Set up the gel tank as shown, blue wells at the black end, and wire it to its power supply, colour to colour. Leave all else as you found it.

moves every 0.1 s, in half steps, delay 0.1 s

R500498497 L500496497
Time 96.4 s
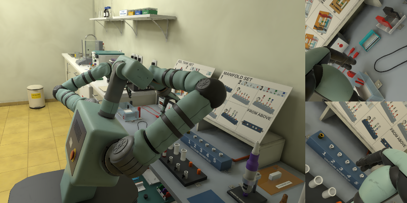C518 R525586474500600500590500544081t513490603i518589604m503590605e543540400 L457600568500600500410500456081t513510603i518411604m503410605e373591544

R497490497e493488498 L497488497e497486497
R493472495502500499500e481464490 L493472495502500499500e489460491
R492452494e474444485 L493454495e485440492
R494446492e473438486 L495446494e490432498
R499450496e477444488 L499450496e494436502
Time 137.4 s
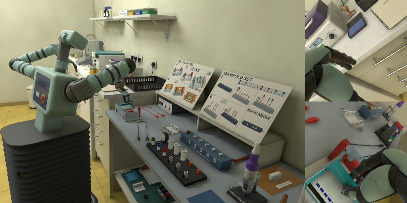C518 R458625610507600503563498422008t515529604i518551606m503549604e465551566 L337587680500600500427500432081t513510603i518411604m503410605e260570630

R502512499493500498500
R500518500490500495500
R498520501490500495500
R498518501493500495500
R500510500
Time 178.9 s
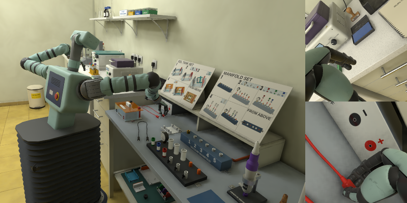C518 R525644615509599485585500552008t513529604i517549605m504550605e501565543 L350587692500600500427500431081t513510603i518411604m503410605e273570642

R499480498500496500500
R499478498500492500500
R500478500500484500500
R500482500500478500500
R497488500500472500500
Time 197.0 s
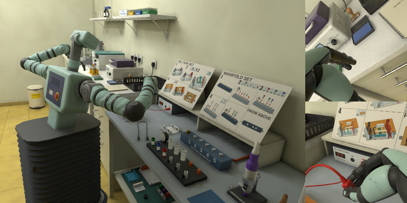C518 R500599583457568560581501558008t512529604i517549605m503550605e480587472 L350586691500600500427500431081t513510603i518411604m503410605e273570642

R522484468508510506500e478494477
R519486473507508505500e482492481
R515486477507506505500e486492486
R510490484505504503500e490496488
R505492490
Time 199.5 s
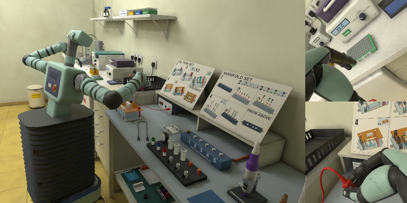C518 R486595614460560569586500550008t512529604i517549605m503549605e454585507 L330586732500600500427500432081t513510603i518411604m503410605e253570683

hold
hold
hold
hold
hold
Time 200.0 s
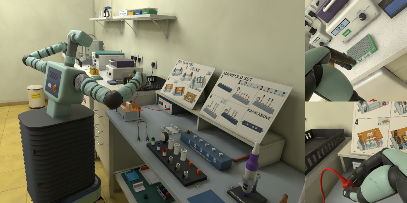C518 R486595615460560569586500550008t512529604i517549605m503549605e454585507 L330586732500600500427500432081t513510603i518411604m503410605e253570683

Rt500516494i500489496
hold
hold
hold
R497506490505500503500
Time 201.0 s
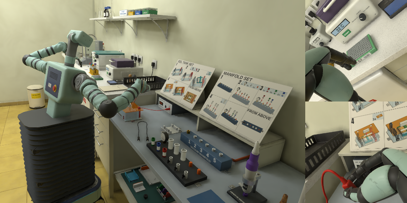C518 R485600610456547576587500550008t511529604i517549605m503550605e447599503 L330586732500600500427500432081t513510603i518411604m503410605e253570683

R492546462527502516500
R493544467524502513500
R495542475519502510500t502516494
R495538485511500507500
R496530493505500503500
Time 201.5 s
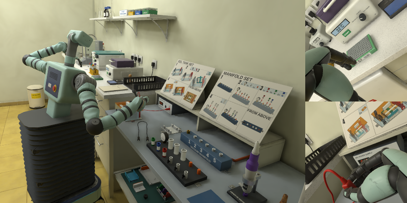C518 R483612601453520586588500548008t511529604i517549605m503550605e430623505 L330586732500600500427500432081t513510603i518411604m503410605e253570683

R499520496
R499510498
hold
hold
hold
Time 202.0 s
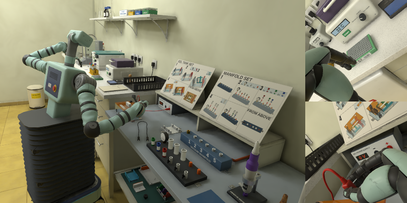C518 R483618600453517587588500548008t511529604i517549605m503550605e427627507 L330586732500600500427500432081t513510603i518411604m503410605e253570683

R499496498500500503500
R499498498498500507500t503517494
R499502498499500508500
R499506498500500506500
R499508498
R499508498
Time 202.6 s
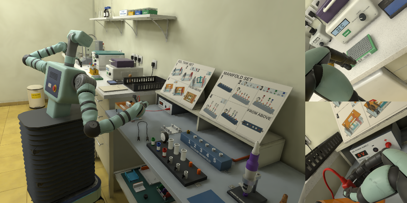C518 R483619600452516586588505548008t512529604i517549605m503550605e427626506 L330586732500600500427500432081t513510603i518411604m503410605e253570683

R499508498
R499506498
hold
hold
hold
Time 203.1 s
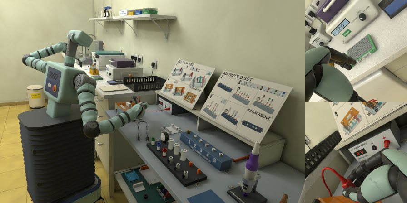C518 R483621600452516586588505548008t513529604i517549605m503550605e427627507 L330586732500600500427500432081t513510603i518411604m503410605e253570683

hold
Rt503526489i499483492m501491496
Rt505537479i499475486m501487493
Rt505537478i499474486m501486493
R496502498
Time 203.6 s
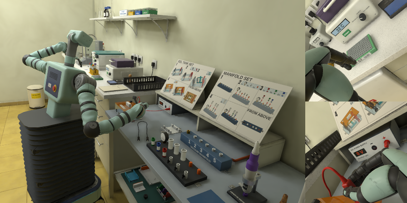C518 R483621600452516586588505548007t512530604i516548605m504549605e427627507 L330586732500600500427500432081t513510603i518411604m503410605e253570683

R496504498
R496506498
R496510498
R496512498
R496512498498498501500
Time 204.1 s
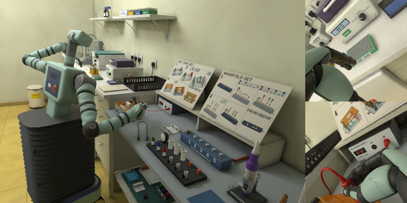C518 R482622600452515587588505548007t513530604i518549605m505550605e425628507 L330587732500600500427500432081t513510603i518411604m503410605e253570683

R496514498
R494514500t505536478m499486493
hold
hold
hold
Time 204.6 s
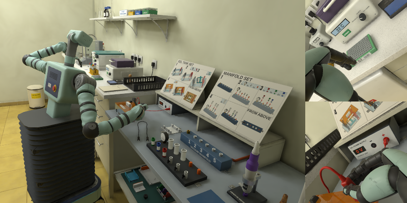C518 R482623600452515586588505548007t514531604i519550606m506551605e425629507 L330587732500600500427500432081t513510603i518411604m503410605e253570683

R497500500
R499492498500500500500
R499492498
hold
hold
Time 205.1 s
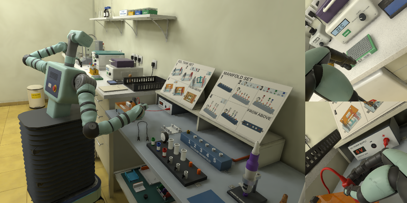C518 R482622600452515586588505548007t512531604i518549606m506551605e425628507 L330586732500600500427500432081t513510603i518411604m503410605e253570683

hold
Rt503520491i499486494m499492497
Rt501500500i500499500m500499500
Rt500499500i500501500m500501500
Rt500499500i500502500m501502500
Rt500499499i500502499m501502499
Rt501498500i500502500m500502500
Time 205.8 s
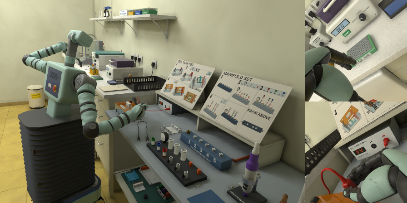C518 R482622600452515586588505548012t512529604i518552606m506553606e425628507 L330586732500600500427500432081t513510603i518411604m503410605e253570683

Rt501492500i500507499m499507499
Rm498506500
Ri499504500m498503500
Rm499499500
Rm499498500
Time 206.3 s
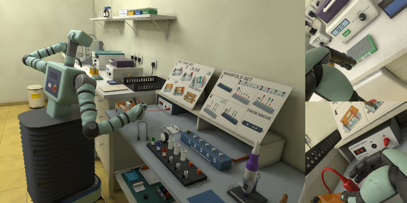C518 R482622600452515586588505548025t513521604i518559606m504559605e425628507 L330586732500600500427500432081t513510603i518411604m503410605e253570683

Ri500499500
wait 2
R503496492
R509496482
R514496473499500498500
R516496466496500498500
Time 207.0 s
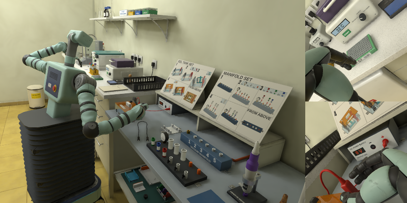C518 R483622598452515586588505548024t513521604i518558606m503558605e425628507 L330586732500600500427500432081t513510603i518411604m503410605e253570683

R516496457490502495500
R515498453482506491500
R511500451477508488500
R508504448473508486500
R508506448469508485500
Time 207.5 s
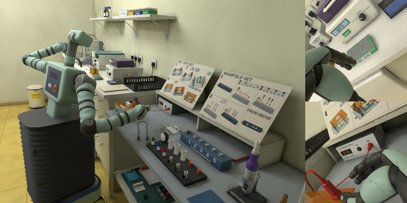C518 R488622586457529585590506544024t513521604i518558606m503558605e424621501 L330586732500600500427500432081t513510603i518411604m503410605e253570683

R508506448467508483500
R507506449469508485500
R507506449467508486500
R506506448466508487500
R506504448466508487500
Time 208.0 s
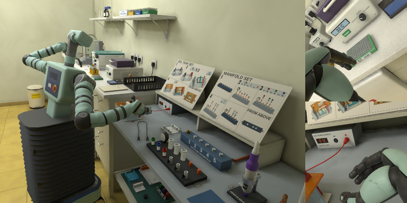C518 R491626572469559574594505535024t513521604i518558606m503558605e420609494 L330586732500600500427500432081t513510603i518411604m503410605e253570683

R507506449467508486500
R508506451467508489500e488474489
R507506449465508490500e488472489
R507508449465508490500
R508508451467508489500
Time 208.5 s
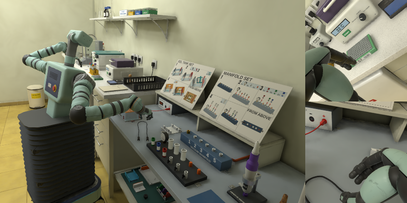C518 R493629557482583553596504526024t513521604i518558606m503558605e416600490 L330586732500600500427500432081t513510603i518411604m503410605e253570683

R508506451464508489500
R508506451464508491500
R508508451465508490500
R508510451464508491500
R508510451465510493500
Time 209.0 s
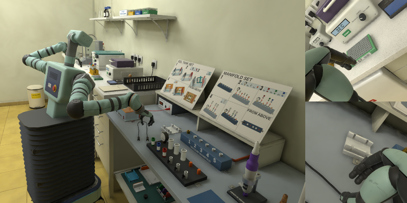C518 R496633541495598520599502517024t513521604i518558606m503558605e414591488 L330586732500600500427500432081t513510603i518411604m503410605e253570683

R508510451465510493500e500504500
R508510454465508493500e504522505
R508512459469506495500e505512503
R506514466476506497500e504506502
R503514476482504497500e503502500
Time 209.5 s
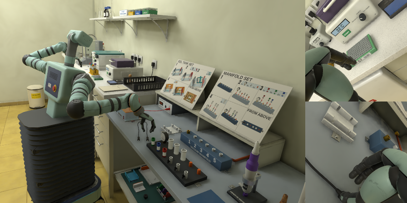C518 R499636529500600492600500509024t513521604i518558606m503558605e414593488 L330586732500600500427500432081t513510603i518411604m503410605e253570683

R500512487489502499500e504504502
R499506493e500506500
Re500502500
hold
hold
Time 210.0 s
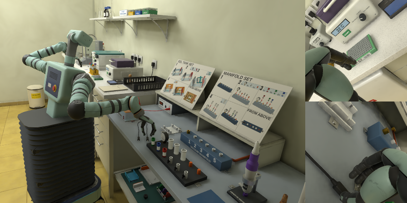C518 R500639525501598483600500507024t513521604i518558606m503558605e415594488 L330586732500600500427500432081t513510603i518411604m503410605e253570683

R497506500t500501501i500499500m500499500
R499516498t500503500i500496499
R499516498t500501500i500499500
R499516498
R499512498
